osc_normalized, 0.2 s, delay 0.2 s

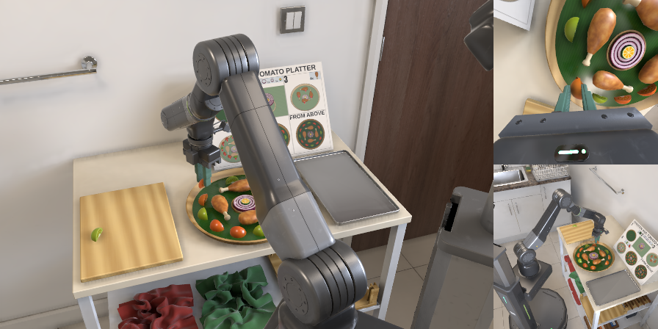R 548 -346 69, 0 1 -100, -96 27 0, 20. Base. Camera -109 560 866, 41 -72 -56, -87 -49 -1

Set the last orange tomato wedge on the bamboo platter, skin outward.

[0.005, -0.068, -0.047, -0.003, -0.001, 0.035, 0.70, 0.000, 0.000, 0.000]
